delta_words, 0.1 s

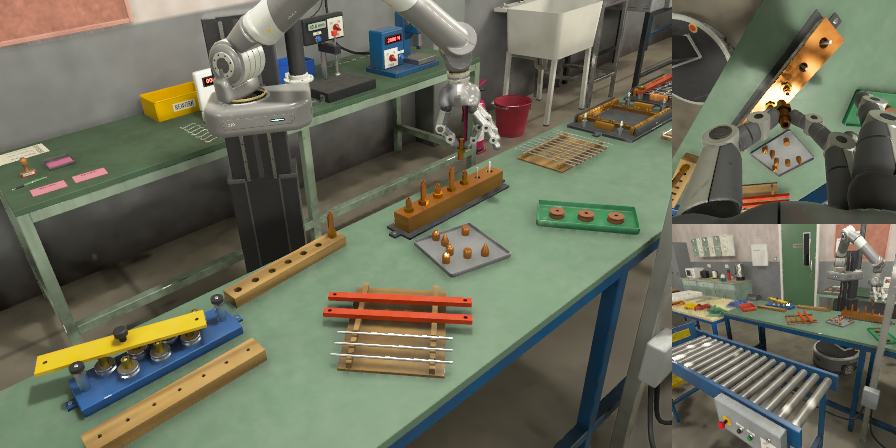R 307 610 1475, 6 100 -2, 96 -6 -26, 9, tips 0 -17 175, 30 97 176, 0 15 177, -30 99 175. Base. Camera 801, -4 50 87, 100 9 0

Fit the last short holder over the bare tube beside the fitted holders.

R right 39 down 10 away 24 tipright 1 close 9t500524488i500500500m500464480r500500500 B500500500
